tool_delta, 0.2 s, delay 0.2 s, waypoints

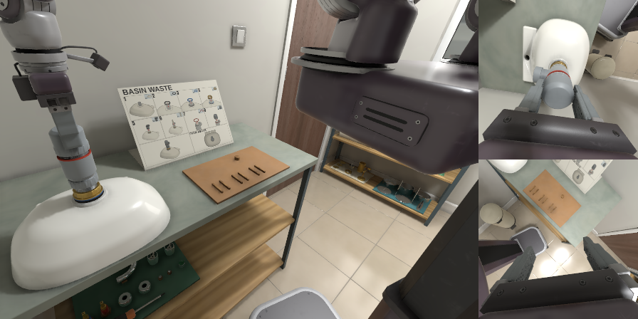R 340 40 687, -42 90 10, -9 -15 98, 94. L -327 198 399, -1 100 1, 65 1 -76, 55. Camera 458, 3 50 86, 100 -6 0

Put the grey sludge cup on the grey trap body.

R500500500500500500500 L499501501498500600490
